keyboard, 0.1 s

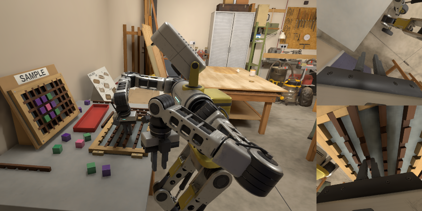R -136 492 908, 13 96 23, -99 12 8, 11. L 17 405 531, 0 100 1, 93 0 37, 23. Base. Camera 536, 1 35 94, 100 -3 0

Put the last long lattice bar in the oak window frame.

R> f1 l1 x11
